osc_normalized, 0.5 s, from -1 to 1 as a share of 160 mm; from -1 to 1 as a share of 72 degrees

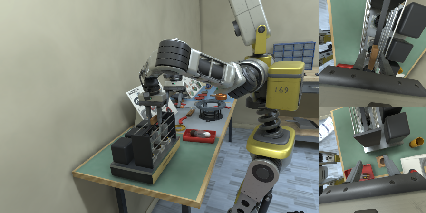R 421 92 211, -9 47 -88, 98 19 0, 58. L 379 305 212, 0 0 -100, 98 20 0, 36. Base. Camera -163 972 556, 58 -76 -31, -81 -58 -9

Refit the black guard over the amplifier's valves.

[0.000, 0.000, 0.000, 0.000, 0.000, 0.000, -0.06, -0.006, -0.005, 0.159, 0.000, 0.000, 0.000, 0.35, 0.000, 0.000, 0.000]
